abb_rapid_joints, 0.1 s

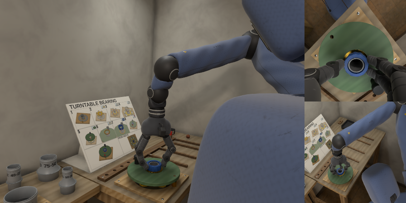R joints 124 13 -100 123 -69 26 118, 524 94 78, 0 0 -100, 11 99 0, 49, tips 0 -36 177, 15 35 178, -15 37 178. Torso joints 491. Base. Camera -158 345 417, 94 -32 -15, -32 -95 4
MoveAbsJ [123.5,13.1,-100.4,123.1,-69.5,25.7,117.9], vmax, fine, tool0;
g_MoveTo 48.9;
Set_thumb [0.0,-35.6,176.6];
Set_index [15.2,35.0,178.1];
Set_middle [-15.2,36.6,178.0];
Set_torso [490.8];
Set_base [0.0,0.0,0.0];

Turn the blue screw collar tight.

MoveAbsJ [123.5,13.0,-100.5,123.1,-69.6,25.6,118.7], vmax, fine, tool0;
g_MoveTo 53.4;
Set_thumb [0.0,-38.6,176.6];
Set_index [15.2,38.0,178.1];
Set_middle [-15.2,39.6,178.0];
Set_base [0.1,-0.1,0.0];
